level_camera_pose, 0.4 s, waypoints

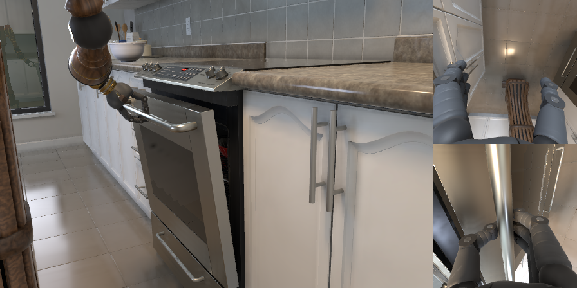R -255 222 1354, 64 69 33, -62 72 -31, 0, tips 0 -10 142, 23 6 144, 0 6 144, -23 6 144. L -1024 -7 1181, 0 100 0, 89 0 46, 126, tips 0 76 145, 23 -74 147, 0 -74 147, -23 -74 147. Camera 975, -1 24 97, 100 3 0
R436555589564569533438572469000t500500500i500500500m500500500r500500500 L244498545500600500589500546126t500500500i500500500m500500500r500500500

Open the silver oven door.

R416563578561572532435569467000t500518491i500493497m500492497r500494497
